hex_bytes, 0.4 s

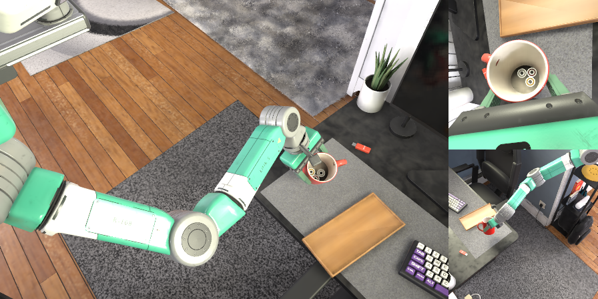R 219 848 550, 51 86 -4, -65 36 -67, 76. Base. Camera 947, -3 81 59, 100 4 0

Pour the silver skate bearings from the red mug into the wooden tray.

A057F98868296B8CDB65B800800800
